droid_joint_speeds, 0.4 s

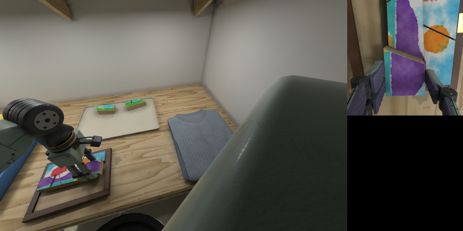R joints -68 102 71 132 69 96 55, 557 -3 61, 1 0 -100, 85 -53 1, 54. Torso joints 555. Base. Camera 212 -61 490, 49 -53 -69, -73 -68 0

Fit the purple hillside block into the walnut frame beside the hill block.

[0.00, -0.03, 0.06, 0.03, 0.06, -0.03, -0.01, 0.63, 0.000, 0.000, 0.000, 0.000]
